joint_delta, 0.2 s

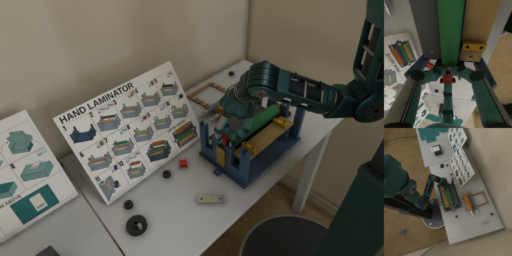R joints -66 -14 127 -38 -90 -105, 252 225 148, 8 22 -97, -98 22 -3, 23, tips 0 -14 152, 12 7 153, -26 15 154. Torso joints 783. Base. Camera -253 528 695, 70 -27 -66, -41 -91 -7

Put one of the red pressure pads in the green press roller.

R497499494499504507486t500506497i491494495m520489491 B500500500
